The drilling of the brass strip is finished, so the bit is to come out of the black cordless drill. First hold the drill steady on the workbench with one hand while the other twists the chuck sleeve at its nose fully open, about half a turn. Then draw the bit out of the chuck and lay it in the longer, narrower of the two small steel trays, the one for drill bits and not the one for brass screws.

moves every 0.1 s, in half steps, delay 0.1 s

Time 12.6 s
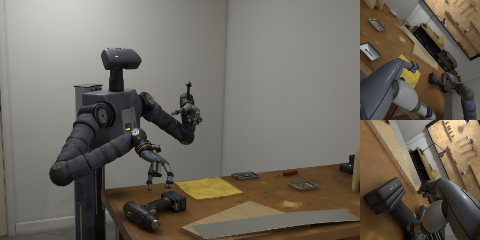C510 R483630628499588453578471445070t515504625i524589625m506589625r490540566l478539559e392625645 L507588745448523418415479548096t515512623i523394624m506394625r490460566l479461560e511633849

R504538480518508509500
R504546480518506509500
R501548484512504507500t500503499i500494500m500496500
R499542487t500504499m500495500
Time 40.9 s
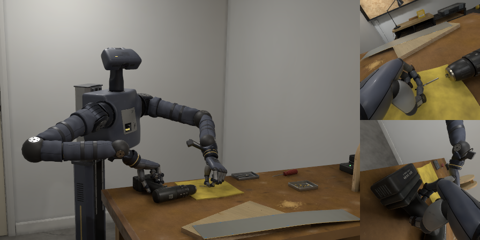C510 R476646672534593488568484572039t516519624i525573625m507573625r490543556l478542551e367603645 L534649678481592466450521584000t518462606i520449608m506456565r490458558l478459553e530599794

L513474509
L509472505
L504478505
L502484504
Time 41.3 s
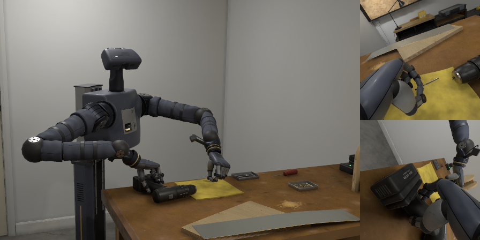C510 R476646672534593488568484572039t516519624i525573625m507574625r490543556l478542551e367603645 L536643679481592466450521584000t518462606i520449608m506456565r490458558l478459553e531596796

L501490502
hold
hold
hold
L506496508
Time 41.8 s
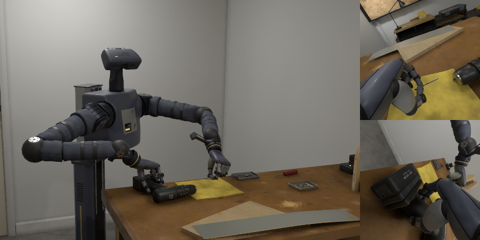C510 R476646672534593488568484572039t516519624i525573625m507573625r490543556l478542551e367603645 L536642679481592466450521584000t518462606i520449608m506456565r490458558l478459553e532594797

L514492520501498497500
R501498497500504500500 L528484536503496492500
R501498493500510500500 L540480552506496488500
R504498485500518500500 L556480571507496486500
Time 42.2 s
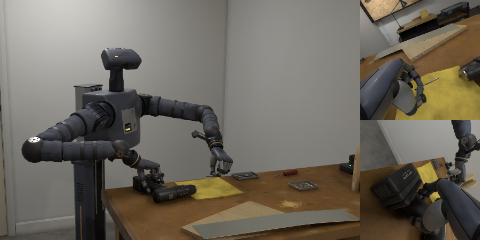C510 R476646672534593488569484571039t516519624i525573625m507574625r490543556l478542551e367603645 L541639685485593467449521584000t518462606i520449608m506456565r490458558l478459553e533593800

R507498477498528501500 L568480583508496483500
R509498467498540501500 L574484591509494481500
R508498461500548500500 L577488594510494480500
R507500455500552500500 L576494597510494480500
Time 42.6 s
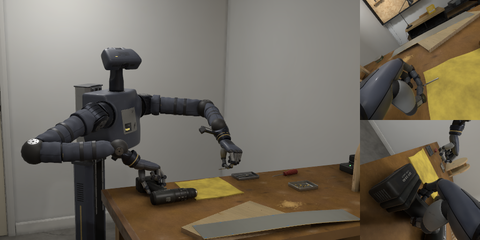C510 R477646666530593480584484553039t514518624i525572625m507574625r490543556l478542551e366605646 L556636703499596472449523583000t518462606i520449608m506456565r490458558l478459553e535588815

R508500452498554501500 L576496595509494482500
R511500448499554503500 L573504589509494482500
R512498446500554500500e528508489 L568508579508496483500
R512498441500556500500t507546482i496476492m498478491e531510486 L555514565507496486500
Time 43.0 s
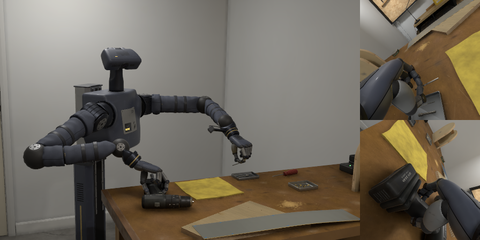C510 R479646655520593470597484517039t514518624i525572625m507574625r490543556l478542551e368610647 L573636724513597479449525582000t518462606i520449608m506456565r490458558l478459553e534585829

R511498439500554500500e541516488 L541516549506496488500
R511498435498554501500 L524516533506498493500
R511498430498554501500 L513512518503498496500
R512498426500554500500 L505508506
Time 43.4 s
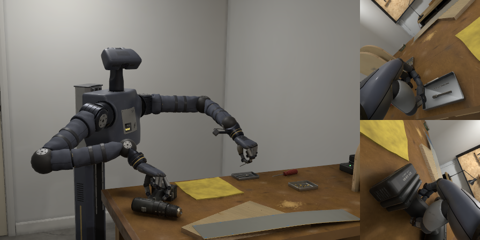C510 R481646641507593464596484477039t515518624i524572625m507573625r490543556l478542551e375613644 L581639733521596483449525582000t518462606i520449608m506456565r490458558l478459553e533585836

R513498425500550500500
R513498434500542500500
R510498447500532500500
R506498462500520500500
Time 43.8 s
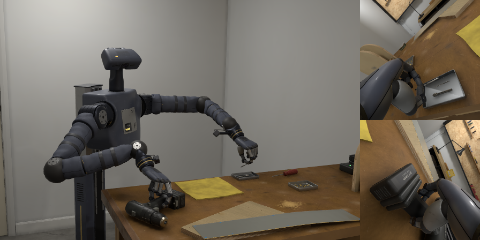C510 R484647626495593465583484446039t515518624i524572625m506573625r490543556l478542551e387622644 L581640734521596483449525582000t518462606i520449608m506456565r490458558l478459553e533586837

R503498474498512501500
hold
hold
hold
